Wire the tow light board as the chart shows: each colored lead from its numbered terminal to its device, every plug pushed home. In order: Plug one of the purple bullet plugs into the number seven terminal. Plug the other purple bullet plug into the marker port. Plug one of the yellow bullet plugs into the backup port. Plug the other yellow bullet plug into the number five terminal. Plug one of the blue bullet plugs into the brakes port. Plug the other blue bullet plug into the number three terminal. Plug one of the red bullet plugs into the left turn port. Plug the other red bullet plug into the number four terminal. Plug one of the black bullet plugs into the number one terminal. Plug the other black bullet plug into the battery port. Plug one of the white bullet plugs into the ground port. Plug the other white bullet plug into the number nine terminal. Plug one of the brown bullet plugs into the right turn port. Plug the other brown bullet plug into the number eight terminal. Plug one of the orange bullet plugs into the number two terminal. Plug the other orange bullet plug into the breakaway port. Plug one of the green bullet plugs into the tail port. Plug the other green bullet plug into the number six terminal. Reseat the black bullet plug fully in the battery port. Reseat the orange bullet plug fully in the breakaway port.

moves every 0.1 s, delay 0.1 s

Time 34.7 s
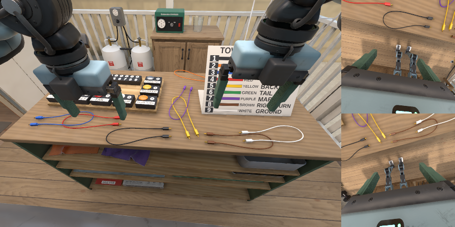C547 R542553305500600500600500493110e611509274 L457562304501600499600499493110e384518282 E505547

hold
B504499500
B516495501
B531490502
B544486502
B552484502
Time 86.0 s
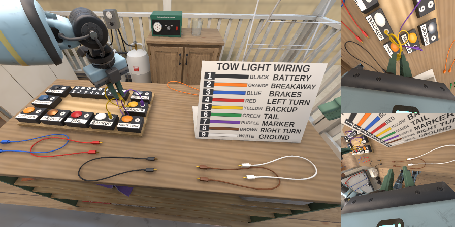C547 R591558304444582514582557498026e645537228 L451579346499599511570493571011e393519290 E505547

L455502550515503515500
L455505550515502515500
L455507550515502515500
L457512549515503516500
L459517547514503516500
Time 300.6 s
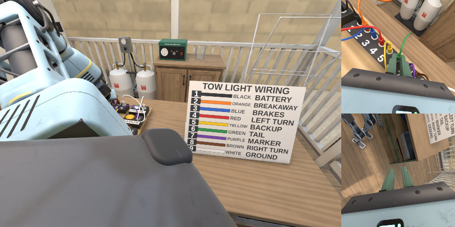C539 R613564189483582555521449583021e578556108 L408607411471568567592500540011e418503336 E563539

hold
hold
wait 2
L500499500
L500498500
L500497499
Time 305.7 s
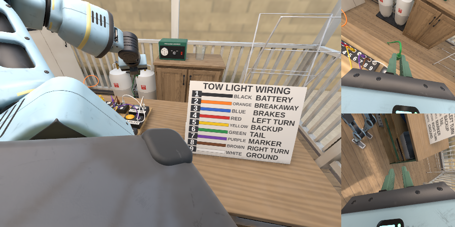C539 R613563189483582555521449583021e579555107 L458566412488571570599501517010e416493324 E563539

L544479496500509499500
L541475495500509499500
L538471494500508500500
L533469493500507500500e507497503
L528468493501506500500e501504505
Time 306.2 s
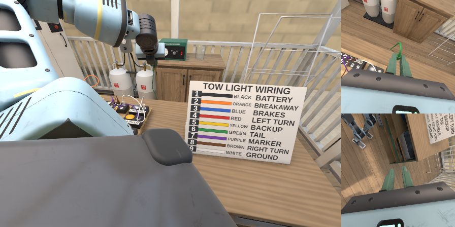C539 R613564189483582555521449583021e579556108 L481554410499571570600500501010e420493328 E563539

L523468493501506500500e500504503
L519469494500506500500e503498500
L516472494500505500500e505494497
L514473494500504499500e504493497
L512475494500504500500
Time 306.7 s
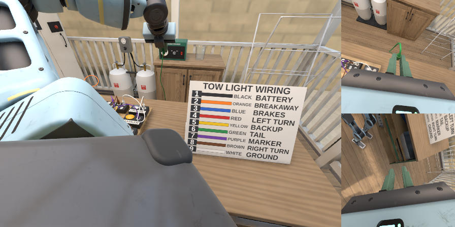C539 R613563189483582555521449583021e579555108 L492538407506571570600500491010e421493329 E563539

L510476495500504500500
L509480495500504500500e500506505
L507481496e498508507
L506484497500502500500e500503503
L504486498500502500500
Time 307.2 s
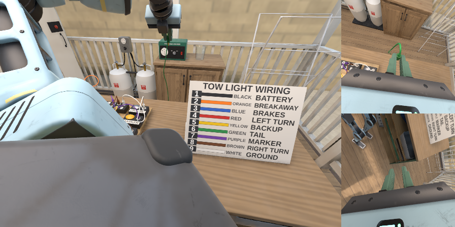C539 R613564189483582555521449583021e579556107 L497526404510571570599500485010e422493330 E563539

L503491498501502500500
L501495499
hold
L500500500
hold
L500497499
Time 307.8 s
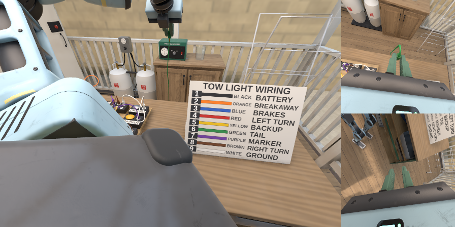C539 R613564189483582555521449583021e579556107 L498523404512571570599500483010e423492329 E563539

L500492499
L499486498
L499481496
L499478494
L498476493e500500500
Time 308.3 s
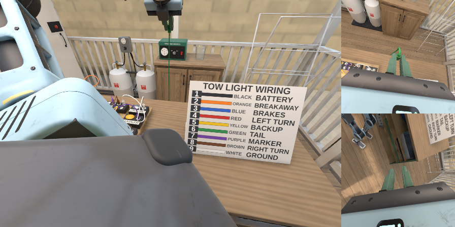C539 R613564189483582555521449583021e579555107 L498517402512571570599500483010e423491328 E563539

L497478491e498503502
L496480491
L495481489
L494482486
L494484484e495503499
